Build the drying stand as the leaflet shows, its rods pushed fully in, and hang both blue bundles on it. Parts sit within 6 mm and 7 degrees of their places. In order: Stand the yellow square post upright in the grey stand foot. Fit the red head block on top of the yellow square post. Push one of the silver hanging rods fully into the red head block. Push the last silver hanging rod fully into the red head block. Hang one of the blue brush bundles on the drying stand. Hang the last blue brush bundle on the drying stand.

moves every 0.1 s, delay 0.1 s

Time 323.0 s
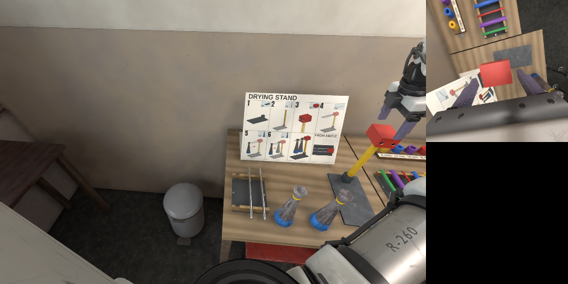C546 R637596360516599499492501400084e587546278

R445506497505480500500e515500455
R444512497506479500500e516511459
R445518497507477499500e514514464
R446521498507476498500e512516469
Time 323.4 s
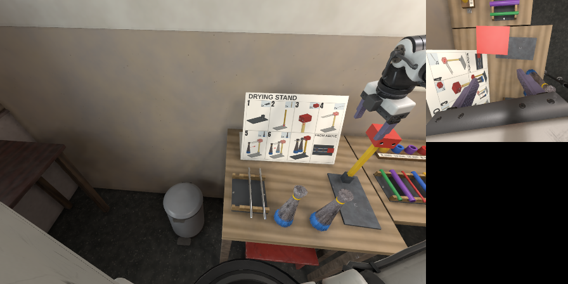C546 R615599359515598511521508403084e593548261

R446524497507476498500e509514473
R447525497507476497500
R449527496508476496500
R450528496508476495500
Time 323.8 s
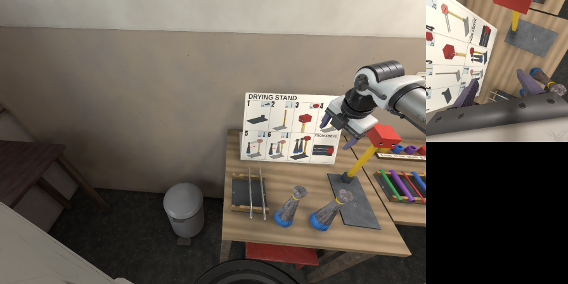C546 R593609357514595527553516417084e596554251

R451530496508476494500
R452531496507477493500
R453533496507478492500
R454533496508478492500
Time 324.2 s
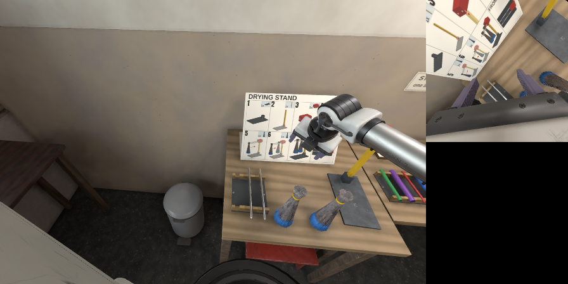C546 R573621355511591541579517441084e598560247

R455535495508479491500
R456535494508480491500
R456537495507482491500
R458538495507483491500
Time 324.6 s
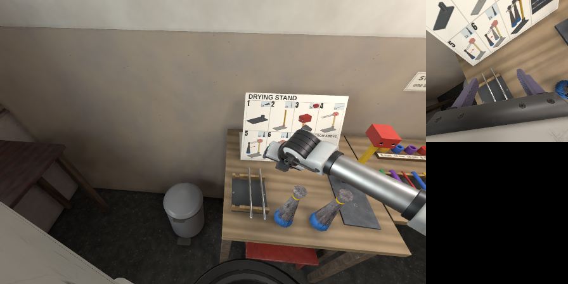C546 R554635353508584554594511469084e600569250

R463538495507485491500
R469536496506487492500
R480530498504491494500
R491523499
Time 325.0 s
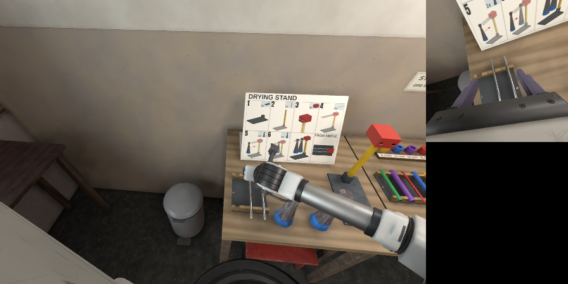C546 R539650352505578563599501490084e599583255

R498513499500499499500
R500506500
hold
R500500500
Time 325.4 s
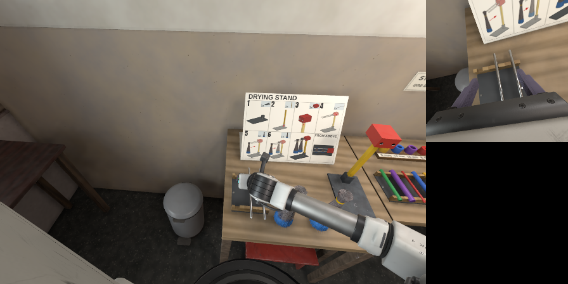C546 R538655351505577563600500492084e599586255

hold
hold
R500502500500500500460e500499501
R500505500501500500460e500500501
R500506500501499500460e499503500
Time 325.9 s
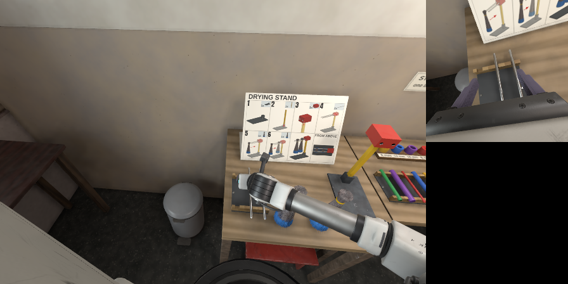C546 R538656351506577564600500492084e599586256

R500506500
R500505500500500500500
R500506500500500500470
R499506500
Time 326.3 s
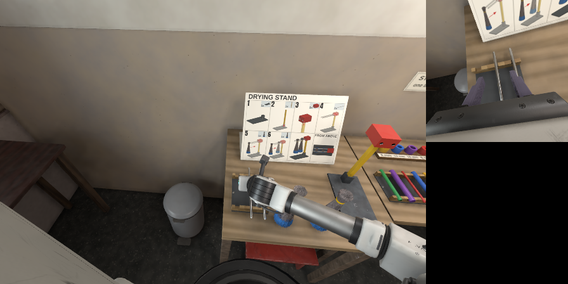C546 R538658351505577564600500492044e599588255

R499507500
R500511500
R500515500
R500517500
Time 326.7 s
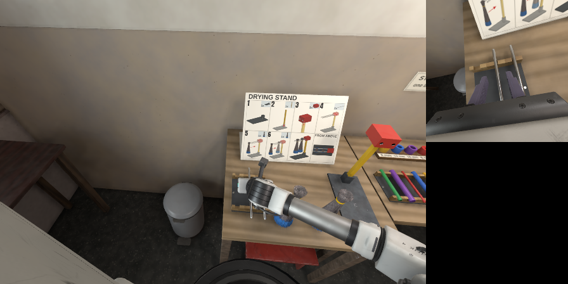C546 R538663351505577564600500492040e599591255

R500517500
R500511500
hold
hold
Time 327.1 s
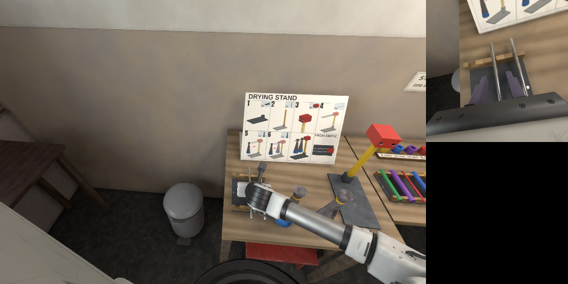C546 R538667351505577564600500492040e598595255

R501500500
hold
hold
R500500500500500500460
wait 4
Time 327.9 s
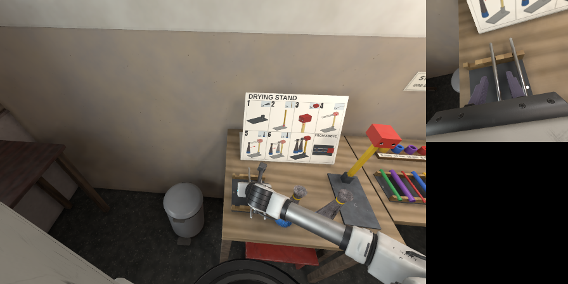C546 R538668351505577564600500492040e598595255

hold
hold
hold
hold
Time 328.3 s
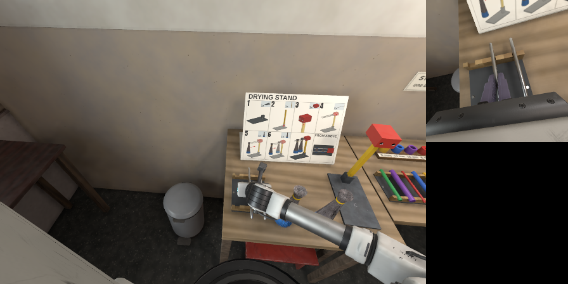C546 R538668351505577564600500492007e598595255

hold
R499498500e501494503
R499485500
R500469499
R503455498500501500500
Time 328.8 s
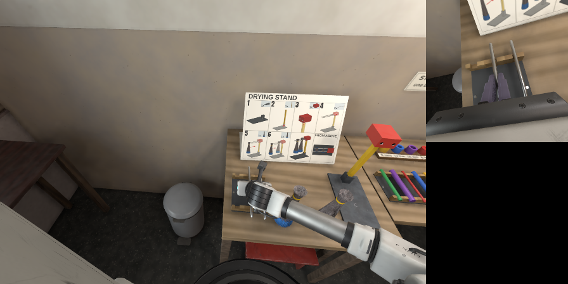C546 R538662351505577564600500492007e599590255

R505448497e504460492
R509446495500501500500
R515448492500501500500e500453478
R521451489500502500500e498453469
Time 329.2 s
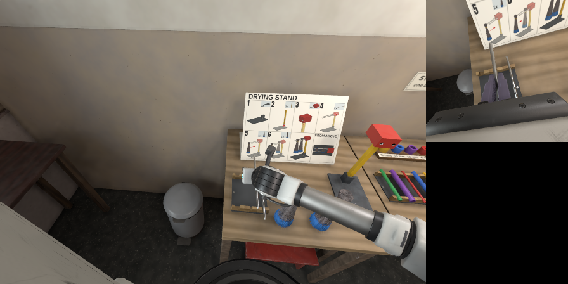C546 R542640349506577564600500491007e600573249

R526454487e494455462
R532458484500501500500e490460453
R537463482500501500500e486464449
R541469481501501500500e483470448
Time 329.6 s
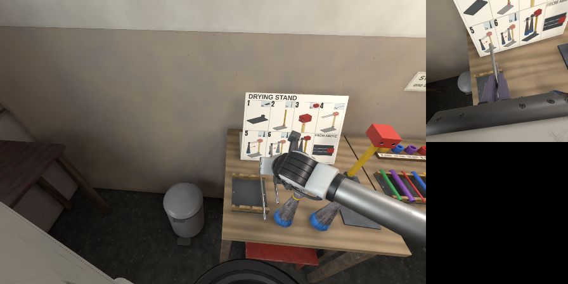C546 R555623343507577563599500489007e596555231

R544473480501501500500e484488448
R547478479e486506449
R549483479500501500500
R550487480500501500500
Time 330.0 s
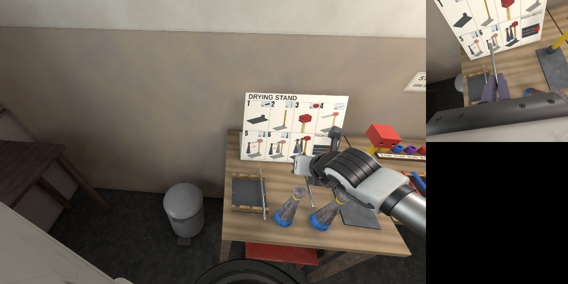C546 R573613334508577564599500487007e590554211

R551489480
R552492480500501500500
R552494481
R552496482500501499500
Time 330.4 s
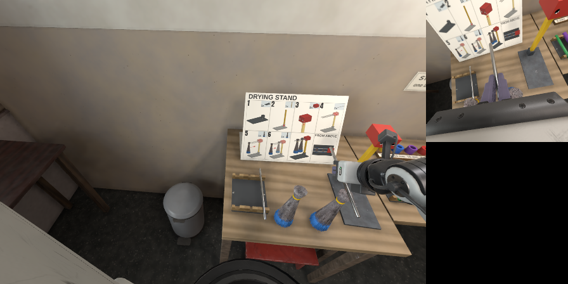C546 R595610326508577564599501486007e585557199

R553497483500501499500
R554499485
R554500487
R554502491
